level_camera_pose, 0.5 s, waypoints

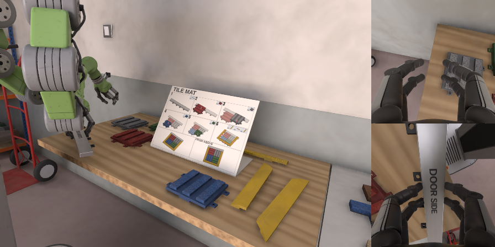R -419 370 926, 1 100 -1, -87 0 -50, 39, tips 18 -26 147, 18 29 146, -18 29 147, -18 -26 146. L -409 321 1346, 26 81 53, 91 -3 -41, 36, tips 19 26 147, 18 -26 146, -18 -25 146, -18 26 146. Base. Camera 1227, 2 31 95, 100 -6 0
R395593481501600499413500450039t500500500i500500500m500500500r500500500 L398580587526581553591497459036t500500500i500500500m500500500r500500500 B500500500

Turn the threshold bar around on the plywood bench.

R390599490500600500442500419024t500517495i500474491m500474491r500523492 Lt500499500
